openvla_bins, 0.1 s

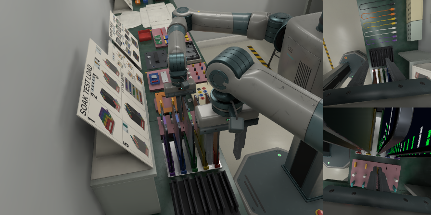R 94 39 1159, 12 84 52, -99 17 -3, 5. L 156 122 658, 11 75 65, -98 17 -4, 60. Camera 893, -11 -75 -65

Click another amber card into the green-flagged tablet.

126 112 113 128 128 128 0 128 128 128 128 128 128 120
